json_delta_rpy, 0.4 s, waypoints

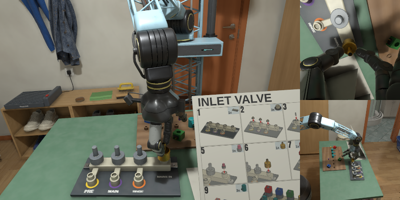R 861 -86 100, -7 3 -100, -95 31 7, 25, tips 0 -26 176, 30 119 162, 0 23 178, -30 124 157. Base. Camera 1335 -63 458, -90 -10 -42, -9 99 -6

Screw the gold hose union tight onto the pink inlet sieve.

{"arm": {"position": {"x": 0.3, "y": 0.5, "z": -0.3}, "rotation": {"roll": 0.0, "pitch": 0.0, "yaw": -0.1}, "grip": 0.06, "thumb": {"thumb_x": 0.0, "thumb_y": 8.1, "thumb_z": 0.0}, "index": {"index_x": 0.0, "index_y": 5.5, "index_z": -5.4}, "middle": {"middle_x": 0.0, "middle_y": -9.8, "middle_z": 0.0}, "ring": {"ring_x": 0.0, "ring_y": -0.3, "ring_z": 0.1}}}
